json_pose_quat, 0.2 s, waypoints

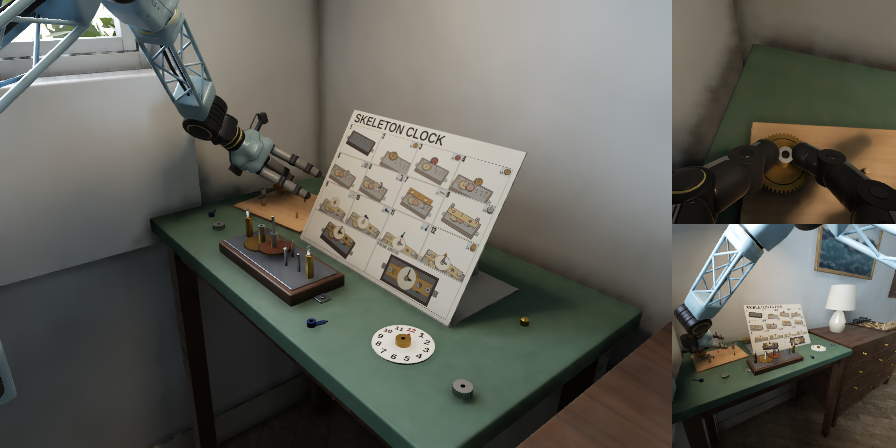R 981 230 56, 72 -12 -68, -12 -99 5, 8, tips 0 -16 176, 30 119 161, 0 16 178, -30 119 162. Base. Camera 19 -659 494, 74 54 -40, 59 -80 0
{"arm": {"position": [0.981, 0.230, 0.056], "rotation": [0.046, 0.916, -0.045, 0.396], "gripper": 0.008, "thumb": [0.000, -0.016, 0.176], "index": [0.030, 0.119, 0.161], "middle": [0.000, 0.016, 0.178], "ring": [-0.030, 0.119, 0.162]}, "base": [0.000, 0.000, 0.000]}

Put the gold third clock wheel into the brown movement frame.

{"arm": {"position": [0.981, 0.230, 0.057], "gripper": 0.000, "thumb": [0.000, -0.005, 0.171], "index": [0.030, 0.111, 0.167], "middle": [0.000, -0.002, 0.171], "ring": [-0.030, 0.111, 0.168]}}
